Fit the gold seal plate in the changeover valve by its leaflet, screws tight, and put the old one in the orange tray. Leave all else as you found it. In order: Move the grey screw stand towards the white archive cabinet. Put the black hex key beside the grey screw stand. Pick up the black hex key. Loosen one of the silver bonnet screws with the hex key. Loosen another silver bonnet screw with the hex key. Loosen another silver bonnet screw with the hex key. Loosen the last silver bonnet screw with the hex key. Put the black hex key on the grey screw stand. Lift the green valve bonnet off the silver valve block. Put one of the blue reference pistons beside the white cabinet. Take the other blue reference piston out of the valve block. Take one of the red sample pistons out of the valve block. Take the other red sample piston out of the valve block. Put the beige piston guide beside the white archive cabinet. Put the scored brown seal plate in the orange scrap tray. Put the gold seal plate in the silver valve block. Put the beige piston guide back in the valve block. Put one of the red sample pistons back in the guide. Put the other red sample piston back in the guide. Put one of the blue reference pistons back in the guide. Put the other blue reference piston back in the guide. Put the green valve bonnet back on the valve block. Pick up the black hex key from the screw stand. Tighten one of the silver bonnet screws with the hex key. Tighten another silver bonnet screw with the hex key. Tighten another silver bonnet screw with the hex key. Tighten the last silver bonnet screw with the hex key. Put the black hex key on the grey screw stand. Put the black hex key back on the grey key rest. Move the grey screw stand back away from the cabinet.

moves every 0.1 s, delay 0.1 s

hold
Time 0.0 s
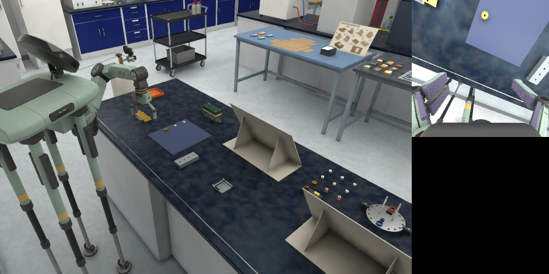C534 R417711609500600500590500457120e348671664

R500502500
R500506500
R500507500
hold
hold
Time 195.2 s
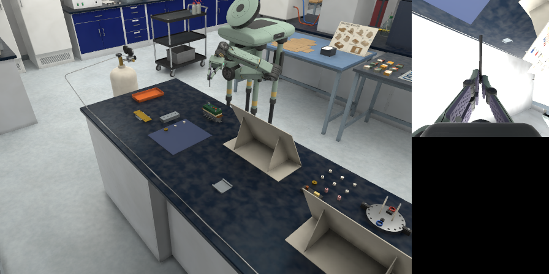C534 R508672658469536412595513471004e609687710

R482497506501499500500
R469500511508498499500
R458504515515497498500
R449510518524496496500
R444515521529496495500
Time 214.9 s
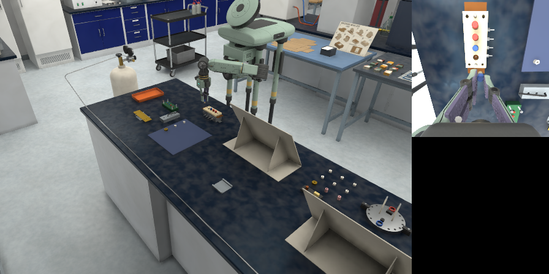C534 R495731704501600500423501436012e587681696

R455512526e450501483
R461519522e454513483
R468524518e462516486
R479526512
R488527507
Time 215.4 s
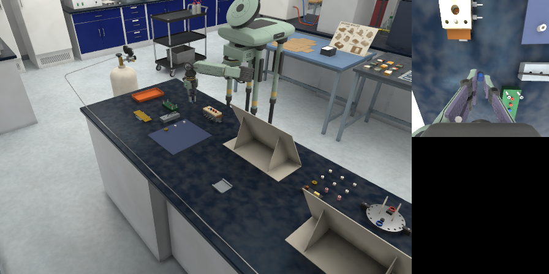C534 R475739715501600500423501436012e562682688

R495527503
R499525501
R500520500
R500513500
R500506500
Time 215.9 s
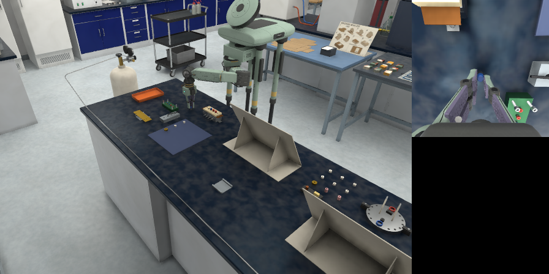C534 R473752716500600500423500436012e558687685

hold
hold
R500500500500500500513
hold
hold
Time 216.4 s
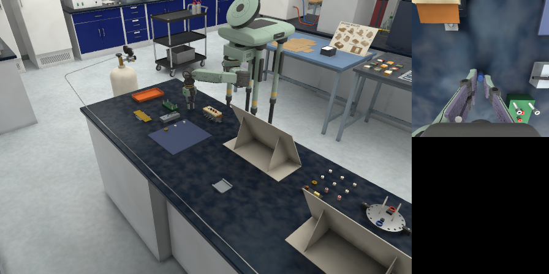C534 R473753716500600500423500436017e558688685

hold
hold
hold
R500496500
R500492500
R500489499
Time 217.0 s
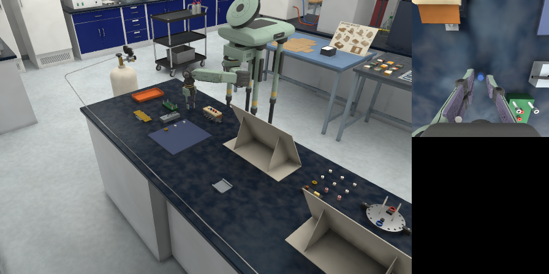C534 R473752716500600500423500436026e558688685

R501486499
R505477497
R512470493
R524468485
R536470477
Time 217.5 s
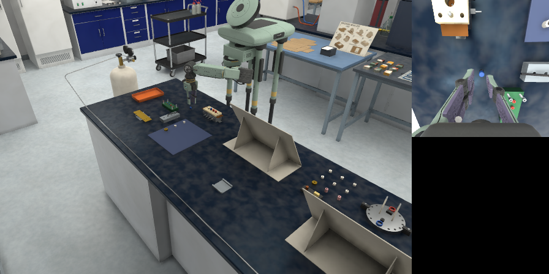C534 R476740714500600500423500436026e561684687

R545477471
R548485469
R547494470
R545501471
R536509477
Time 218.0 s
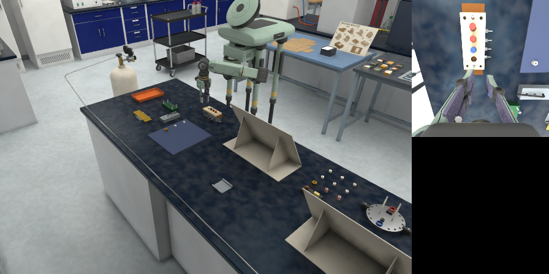C534 R500732699499600500423500436026e587686694

R524516485
R513521492
R504520497
R500516500
R500511500
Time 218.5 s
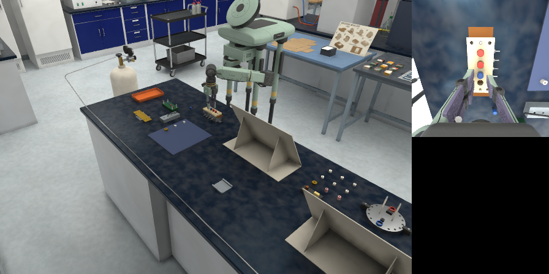C534 R509740693500600501423500436026e598693699

R500505500
R500502500
hold
hold
R500500500500500500474
hold
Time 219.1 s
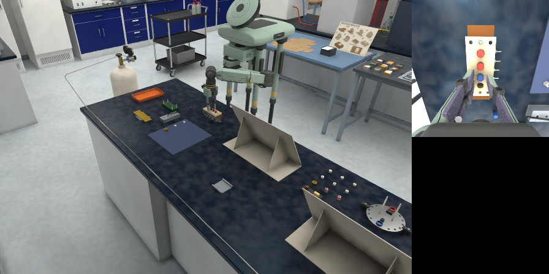C534 R509742694500600500423500436026e598695698

hold
hold
hold
hold
hold
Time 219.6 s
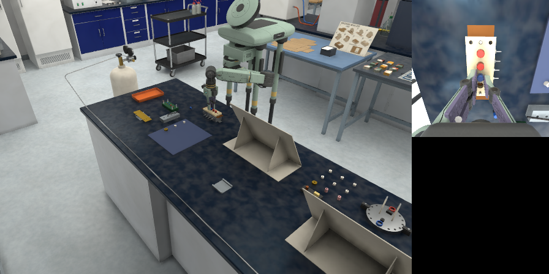C534 R509742694500600500423500436013e598695698

hold
hold
hold
R500494500
R500488500
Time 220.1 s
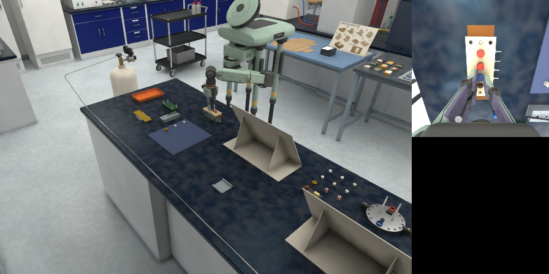C534 R509742694500600500423500436012e598695698

R500483500
R498480500
R487478503
R474482506
R459492510
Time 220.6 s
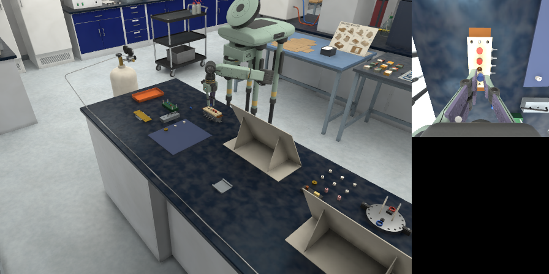C534 R507733694500600500423500436012e595690698

R449503512
R448515513
R454525511
R469530508
R483531504
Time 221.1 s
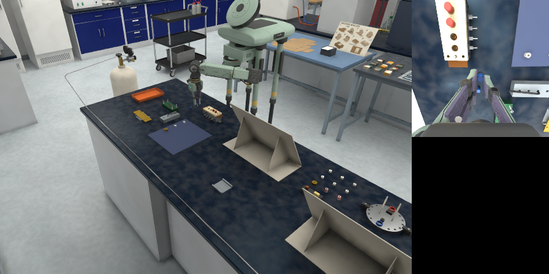C534 R482737700501600501423501436012e571685688

R493530502
R498527500
R501520500
R501513500
R500506500
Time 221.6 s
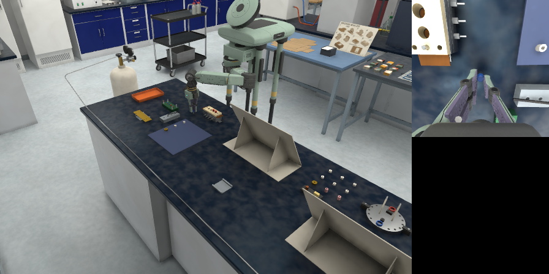C534 R478751701500600501423501436012e567692686

hold
hold
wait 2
R500500500500500500513
hold
hold
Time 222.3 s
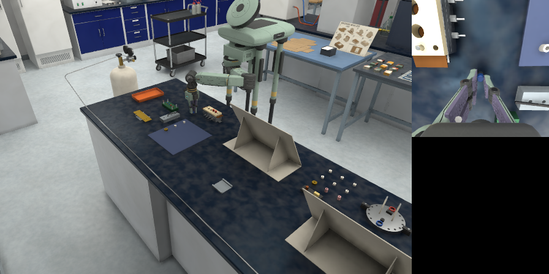C534 R478753701500600500423500436013e567692686

hold
hold
hold
R500496500
R500492500
R500489500
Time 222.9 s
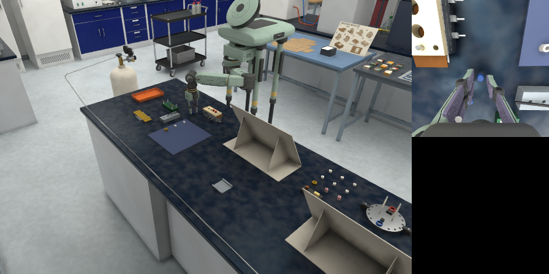C534 R478752701500600500423500436026e567692686

R501486499
R504478498
R510472497
R522468492
R534469488
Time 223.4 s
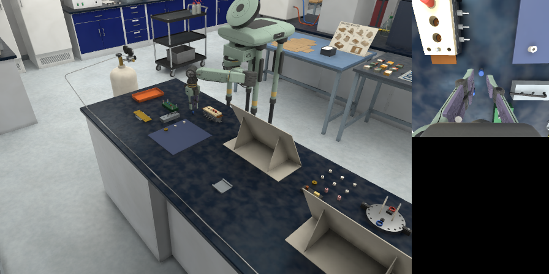C534 R480743700500600500423500436026e569688687

R544476485
R548485484
R548493483
R543501485
R534509488e531502519
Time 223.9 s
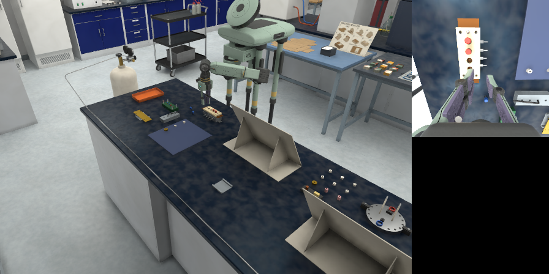C534 R502731693499600500423500436026e591687696

R524515492e523496517
R511519496e511497509
R504521498
R500516499
R500510500
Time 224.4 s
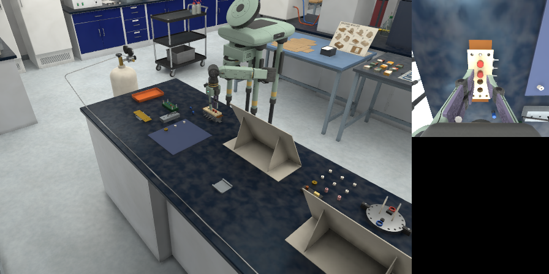C534 R513739689500600500423500436026e601689702

R500505500
hold
hold
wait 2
R500500500500501500474
hold
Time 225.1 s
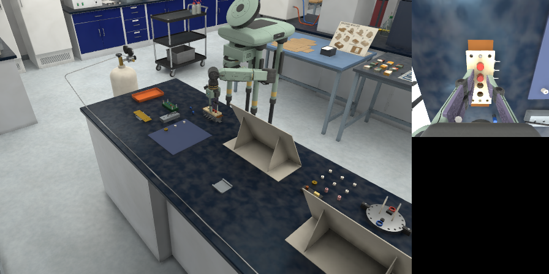C534 R513742689500600500423500436026e602690702

hold
hold
hold
hold
hold
hold
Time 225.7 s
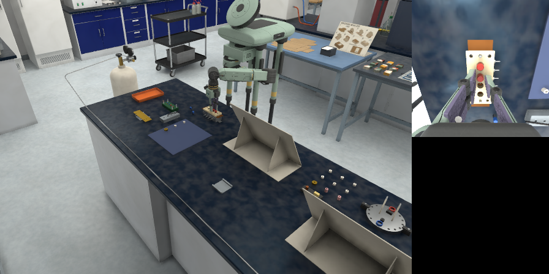C534 R513742689500600500423500437015e602690702

hold
hold
hold
hold
hold
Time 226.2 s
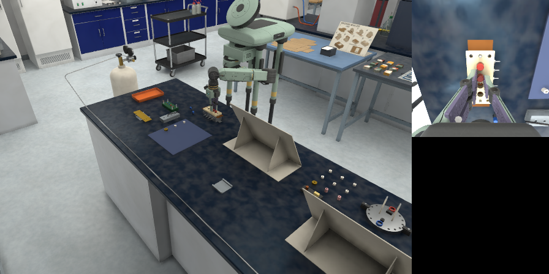C534 R513742689500600500423500437013e602690702

hold
R500495500
R500489500
R500483500
R498480500
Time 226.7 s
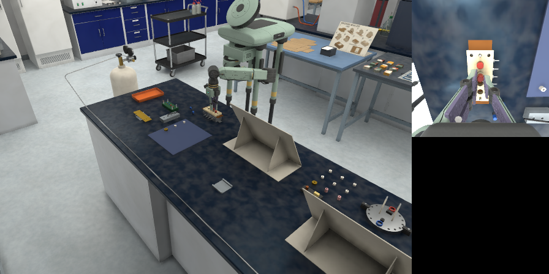C534 R513739689500600500423500437012e602689702

R488478498
R477481495
R462491493
R452503490499500500500
R451516490
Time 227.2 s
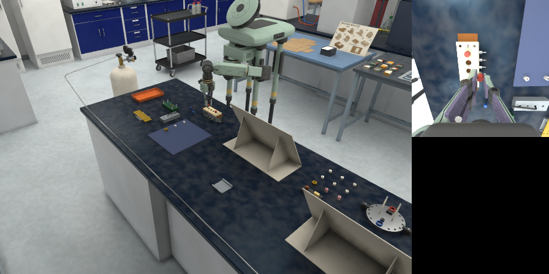C534 R501731686500600501423501437012e592683698

R459526492
R472530494
R486530497
R495530499
R499527500
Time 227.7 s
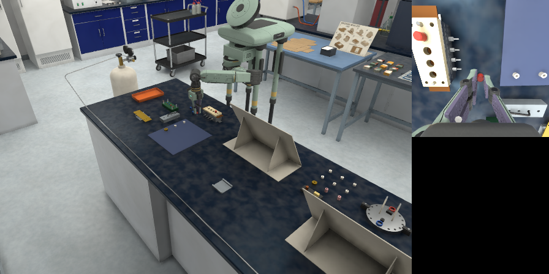C534 R485745683501600500423500436012e575687689

R500520500
R500513500
hold
R500502500
hold
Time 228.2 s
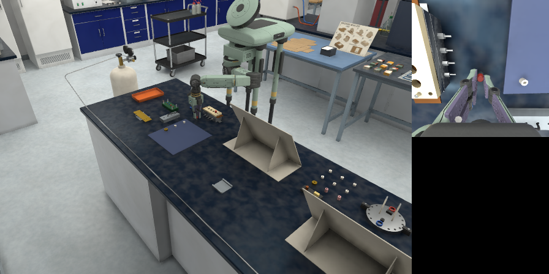C534 R485753683500600500423500436012e575691688

hold
R500500500500501500513
hold
R500500500500500500500
hold
hold
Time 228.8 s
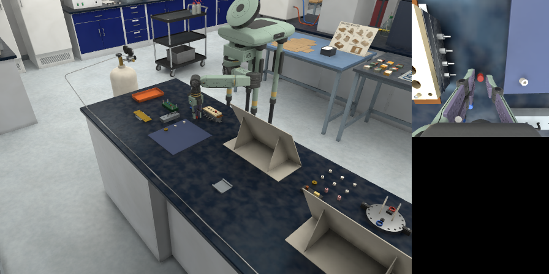C534 R485753683500600500422500437026e575692688

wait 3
R500496500
R500492500
R500488500
R501485500
R506476500
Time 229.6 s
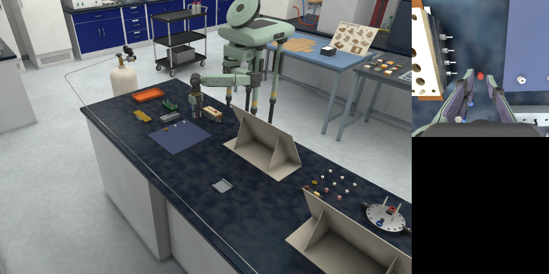C534 R485750683500600500422500437026e575690688

R514468500
R529465501
R544468502
R554478502
R554492502
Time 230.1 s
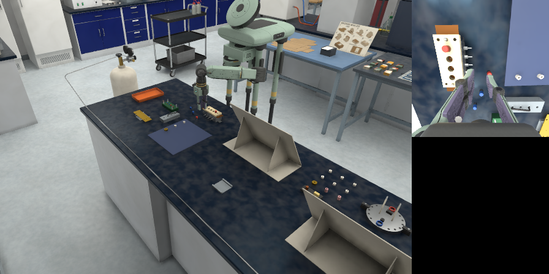C534 R497734683500600499422499437026e586684695

R544506501
R530515501
R516521501
R506522501
R500517500
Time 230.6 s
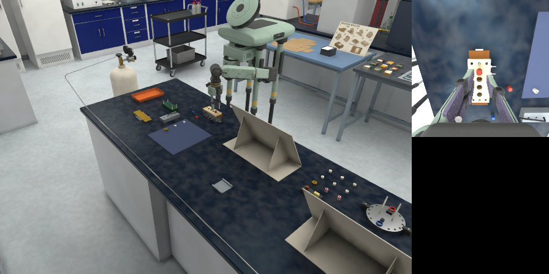C534 R516737684500600500422499437026e604689704

R499510500500499500500
R500505500
hold
hold
hold
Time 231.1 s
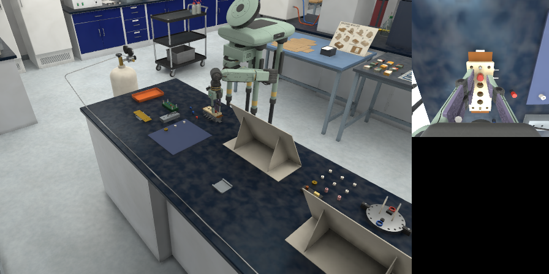C534 R516742684500600500423500436026e604691704

R500500500500500500474
hold
hold
hold
hold
hold
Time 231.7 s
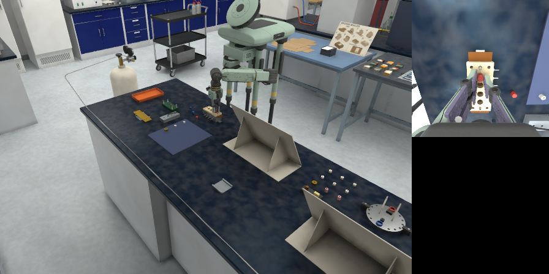C534 R516742684500600500423500436013e604691704

hold
hold
hold
hold
R500494500
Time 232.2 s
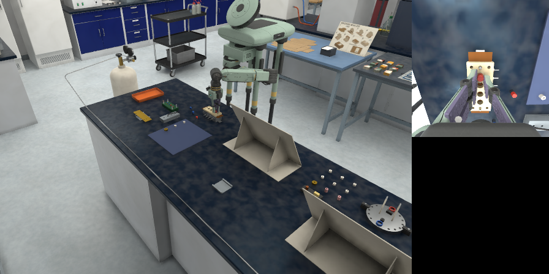C534 R516742684500600500423500436012e604691704

R500488500
R500483500
R499480499
R491479494
R482481487
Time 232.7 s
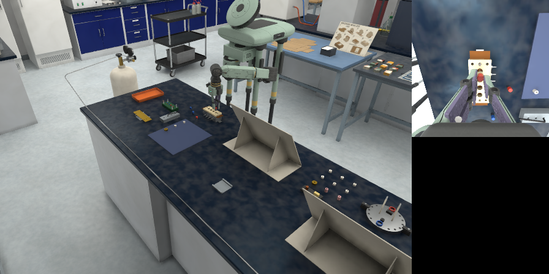C534 R516735684500600499423499436012e604688704

R471491479
R463504474
R463518474
R469527478
R480530486
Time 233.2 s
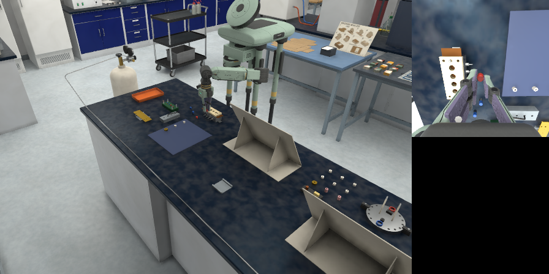C534 R500736672501600501423501436012e588686695

R489529493
R496528497
R499527499
R500521500
R501514500
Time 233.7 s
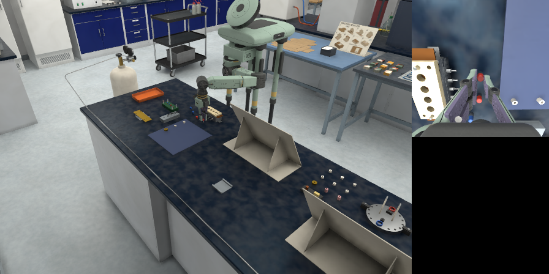C534 R495750669500600500423500436012e583693691

R500506501
hold
R500500500
hold
R500500500500500500513
R500500500
